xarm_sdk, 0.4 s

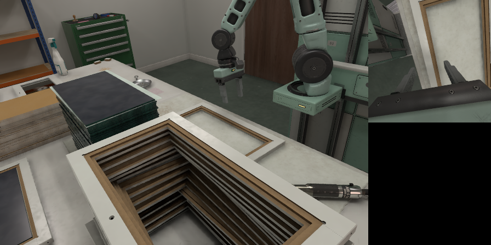R 424 -306 123, 1 20 -98, 100 -1 1, 70. Camera 1090 359 564, -47 -73 -50, -80 59 -10
arm.set_servo_cartesian([423.9, -305.7, 122.7, 179.7, -11.5, 89.4])
arm.set_gripper_position(543)

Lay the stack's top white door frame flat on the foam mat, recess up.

finish()
